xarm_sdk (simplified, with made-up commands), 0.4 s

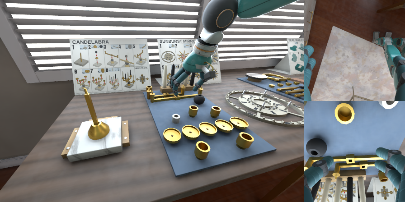R 441 -384 101, 32 -10 -94, 33 94 2, 69, tips 0 -44 146, 12 43 147, -12 42 147. L 221 468 396, 0 0 -100, 0 -100 0, 126, tips 0 75 145, 12 -74 147, -12 -74 147. Base. Head -34 30. Camera 182 -51 278, 72 -48 -50, -56 -83 0
right.set_servo_cartesian([441.0, -384.0, 100.5, 179.0, 19.7, 160.3])
right.set_gripper_position(467)
right.move_thumb(0.0, -43.8, 145.8)
right.move_index(11.5, 42.9, 146.5)
right.move_middle(-11.5, 42.2, 146.7)
left.set_servo_cartesian([220.7, 468.1, 396.4, 180.0, -0.1, 0.1])
left.set_gripper_position(850)
left.move_thumb(0.0, 75.1, 145.4)
left.move_index(11.5, -74.1, 146.5)
left.move_middle(-11.5, -74.1, 146.5)
base.move(0.0, 0.0, 0.0)
head.move(-33.9, 30.0)

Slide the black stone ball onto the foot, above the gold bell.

right.set_servo_cartesian([432.6, -468.5, 73.2, 179.3, 19.6, 152.5])
right.set_gripper_position(469)
right.move_thumb(0.0, -43.6, 145.8)
right.move_index(11.5, 42.8, 146.5)
right.move_middle(-11.5, 42.5, 146.7)
left.set_servo_cartesian([220.8, 468.2, 396.3, 180.0, -0.1, 0.1])
base.move(0.0, -0.1, 0.0)
